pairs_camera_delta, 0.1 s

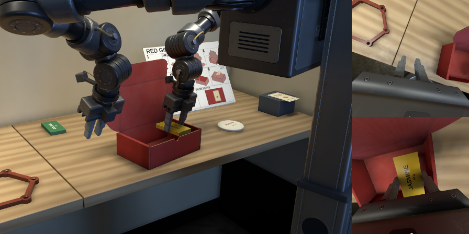R -6 29 1426, -20 86 47, 69 -22 69, 57. L -226 41 1155, -35 73 59, 70 -22 68, 23. Base. Camera 590, 4 -94 -33

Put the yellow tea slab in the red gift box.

R: position x=-2 y=+39 z=+14 rotation rx=+0.0 ry=-0.1 rz=+0.2 grip=-6 | L: position x=+0 y=+0 z=+0 | base forward=+0 left=+0 turn_left=+0.0
